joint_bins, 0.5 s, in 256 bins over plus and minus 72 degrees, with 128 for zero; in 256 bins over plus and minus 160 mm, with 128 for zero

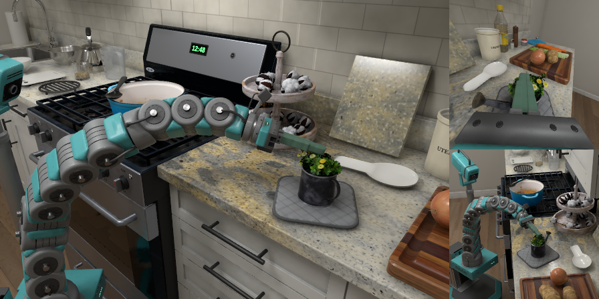R joints -28 5 13 14 -70 14 -138, 773 -64 1048, 93 -28 -23, -28 -96 1, 0. Torso joints 207. Camera 527 -762 1405, 4 89 -45, 100 -5 0

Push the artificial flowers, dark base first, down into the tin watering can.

121 126 126 124 138 134 114 160 128
